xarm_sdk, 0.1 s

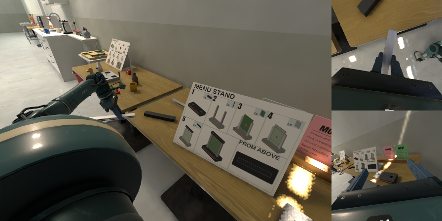R 281 -364 295, 83 55 -7, 55 -83 -5, 110. L 300 685 88, 29 -17 -94, -49 -87 0, 22. Base. Head 50 34. Camera 86 68 528, 53 64 -56, 77 -64 0
right.set_servo_cartesian([281.5, -364.0, 295.0, -143.2, -85.0, -3.3])
right.set_gripper_position(850)
left.set_servo_cartesian([299.9, 685.3, 87.6, 179.9, -19.5, -29.5])
left.set_gripper_position(168)
base.move(0.0, 0.0, 0.0)
head.move(50.1, 33.8)

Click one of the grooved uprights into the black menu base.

right.set_servo_cartesian([281.3, -363.8, 295.2, -143.3, -85.0, -3.2])
left.set_servo_cartesian([299.9, 685.8, 87.7, 179.9, -19.4, -29.5])
left.set_gripper_position(2)
base.move(2.2, -7.3, 0.8)
head.move(49.9, 33.9)
